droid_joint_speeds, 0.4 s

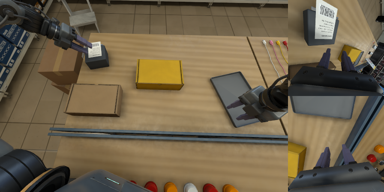R joints 141 46 -134 118 -71 28 14, 429 -280 1042, 0 0 -100, -64 -77 0, 40. L joints 127 78 -125 92 -61 33 -34, 518 436 1025, 33 -53 -78, 44 -65 63, 36. Torso joints 358. Base. Camera 212 19 1465, 34 12 -93, 34 -94 0

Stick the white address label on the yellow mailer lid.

[0.00, 0.00, 0.00, 0.00, 0.00, 0.00, 0.00, 0.58, -0.39, -0.37, -0.10, -1.13, 0.24, 0.80, -0.56, 0.62, 0.000, 0.000, 0.000, 0.000]
